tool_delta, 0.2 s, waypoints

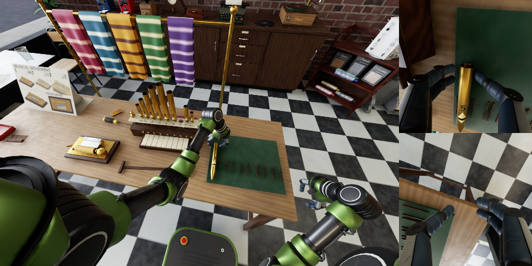R 469 699 196, 9 100 4, 24 1 -97, 39, tips 0 -29 145, 12 28 146, -12 27 146. L 96 732 490, -14 99 2, 98 14 -16, 34, tips 0 26 145, 12 -26 146, -12 -25 146. Base. Head 11 52. Camera 770, 0 79 62, 100 0 0

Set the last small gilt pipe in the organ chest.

R500500500500500500499t500500500i500500500m500500500 L500501509500500500501t500500500i500500500m500499500 B500500500
